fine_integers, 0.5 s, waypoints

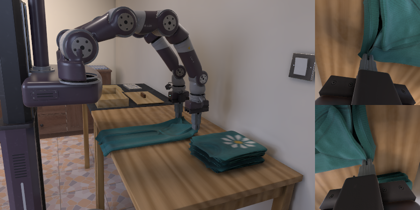R 555 -146 56, 6 0 -100, 100 1 6, 3. L 552 15 57, 7 -2 -100, -100 -1 -7, 4. Base. Camera -6 -992 437, 38 88 -28, 92 -38 5
55483,-14596,5569,21821,22024,717,322,55152,1543,5745,-22111,21848,-941,410,0,0,0

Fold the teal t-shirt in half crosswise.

53184,-14605,10768,20751,20919,3137,0,52846,1671,10973,-21301,21125,-3791,0,-11,3,1
